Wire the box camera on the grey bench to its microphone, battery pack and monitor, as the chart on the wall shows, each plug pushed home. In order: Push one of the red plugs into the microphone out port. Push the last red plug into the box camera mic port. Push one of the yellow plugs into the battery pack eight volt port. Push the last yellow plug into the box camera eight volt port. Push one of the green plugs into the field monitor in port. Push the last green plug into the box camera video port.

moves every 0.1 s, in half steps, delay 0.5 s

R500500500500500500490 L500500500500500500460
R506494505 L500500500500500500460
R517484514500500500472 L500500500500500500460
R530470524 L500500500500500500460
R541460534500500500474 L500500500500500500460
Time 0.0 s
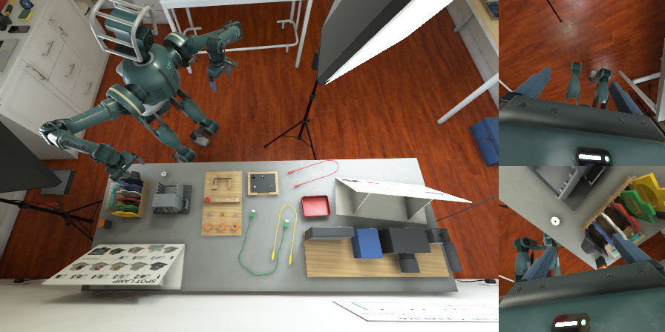C566 R353742349499600500443500418110e286698380 L455726466501600500443501418110e472705530

R545456539 L500500500500500500460
R544458537500500500486 L500500500500500500468
R536466529
R525478520
R512488511
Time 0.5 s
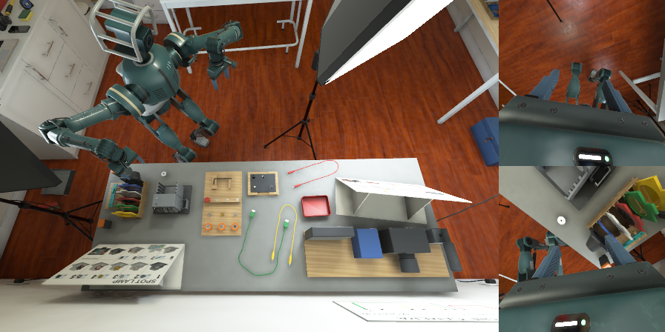C566 R358737353499600500443499418078e289695380 L455726466501600500443501418077e472705530

R506496505
hold
hold
hold
hold
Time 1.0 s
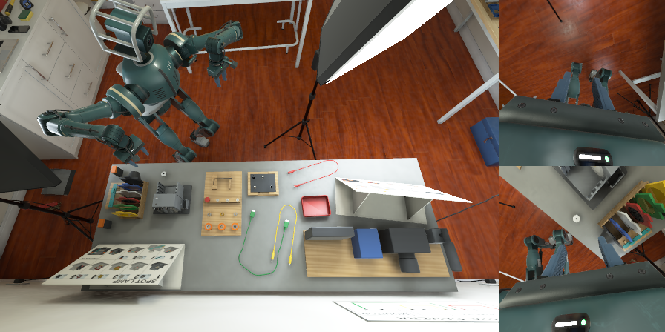C566 R367728360498600500443499418059e296683382 L455726466501600500443501418041e472705530

L500500494496500501500
L503498480490502501500
L504496470486504502500
L504494457480506502500e499498498
L507490446473508502500e499498498
L510484436467510501500e501502496
L513478425461510501500e500502494
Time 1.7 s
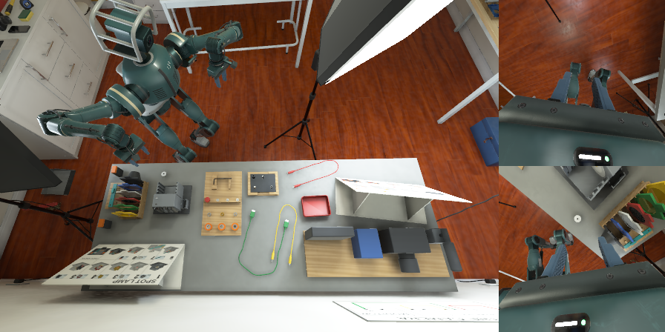C566 R368728361499600500443499418059e297683382 L455726464500600498443499418041e472705530

L517468416456512499500e500504494
L523456410450512494500e502506491
L528446406447512491500e502506491
L535434406444514485500e502506491
L539422407440514480500e502510491
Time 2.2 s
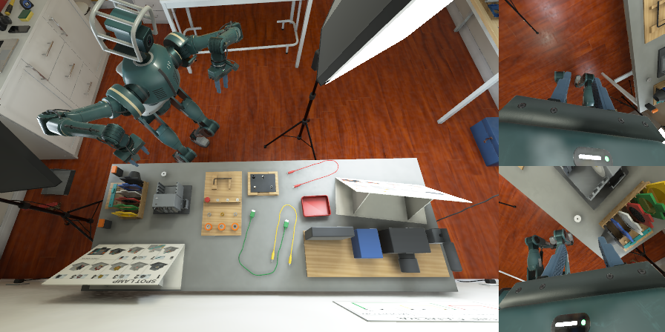C566 R368728361499600500443499418059e297683382 L456723450497597475437479425041e472705529

L547408413436510475500e502508491
L552396422435508469500e502510491
L555386433433506466500e501506496
L557378446434504459500e500506494
L558372462434500455500e501508489
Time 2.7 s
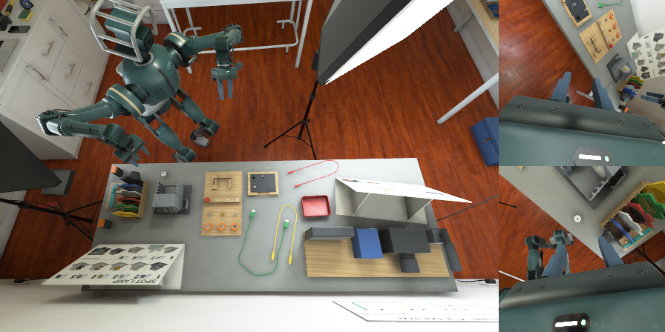C566 R368728360499600500443499418059e297683382 L464709426498575434426455450041e472707526

L556372479434496453500e502510491
L555374496435490450500e502510491
L550378512439486449500e501510489
L543382527443484448500
L539392539445480448500
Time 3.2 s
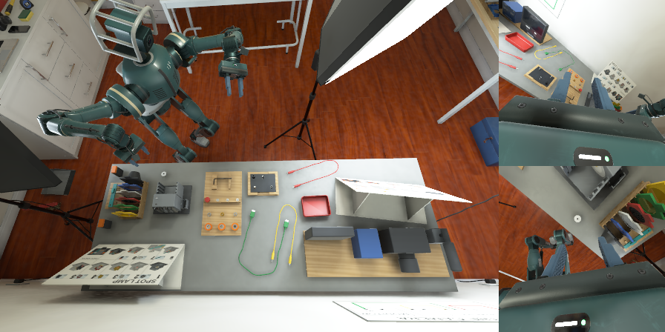C566 R368728361499600500443499418059e297683382 L478679407508523403409461483041e472708523

L531404547447476449500
L522418554450476450500
L515430558453474454500
L510440562456474457500e500516485
L504454557459474462500e499508490
